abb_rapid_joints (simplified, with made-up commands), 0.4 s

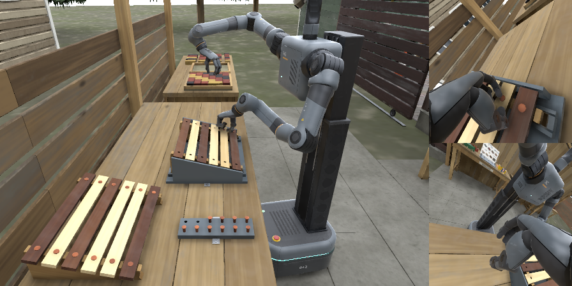R joints 101 98 -103 97 139 -104 -124, 418 -419 292, 0 1 -100, -77 64 1, 43, tips 17 17 124, 26 77 125, 6 76 125, -15 77 121. L joints 20 27 -67 119 -1 -66 33, 416 -77 64, 18 1 -98, -68 72 -11, 10, tips 17 -28 108, 26 -64 107, 6 -44 75, -13 -40 66. Torso joints 707. Base. Camera 692 1239 702, -15 -87 -47, -99 17 -1
T_ROB_R: MoveAbsJ [100.6,98.1,-103.0,97.5,138.7,-104.1,-123.8], v10, fine, tool0;
T_ROB_R: g_MoveTo 42.7;
T_ROB_R: Set_thumb [16.7,17.3,123.8];
T_ROB_R: Set_index [26.2,76.6,124.6];
T_ROB_R: Set_middle [5.6,76.4,124.5];
T_ROB_R: Set_ring [-15.2,76.5,121.1];
T_ROB_L: MoveAbsJ [19.9,26.8,-67.2,118.6,-1.2,-65.6,33.3], v10, fine, tool0;
T_ROB_L: g_MoveTo 9.7;
T_ROB_L: Set_thumb [17.0,-27.6,107.6];
T_ROB_L: Set_index [25.6,-64.0,107.1];
T_ROB_L: Set_middle [5.6,-43.7,74.6];
T_ROB_L: Set_ring [-13.1,-40.2,66.4];
Set_torso [707.3];
Set_base [0.0,0.0,0.0];

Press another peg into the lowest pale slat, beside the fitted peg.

T_ROB_R: MoveAbsJ [100.5,97.7,-103.1,97.0,138.7,-104.2,-123.9], v10, fine, tool0;
T_ROB_R: Set_thumb [16.7,17.4,123.8];
T_ROB_R: Set_index [26.2,76.8,124.6];
T_ROB_R: Set_ring [-14.9,76.1,121.1];
T_ROB_L: MoveAbsJ [19.6,26.5,-67.4,116.1,-1.5,-63.7,33.4], v30, fine, tool0;
T_ROB_L: g_MoveTo 10.8;
T_ROB_L: Set_thumb [17.0,-27.4,107.5];
T_ROB_L: Set_index [25.5,-66.6,111.1];
T_ROB_L: Set_middle [5.6,-43.7,74.7];
T_ROB_L: Set_ring [-13.1,-40.2,66.5];
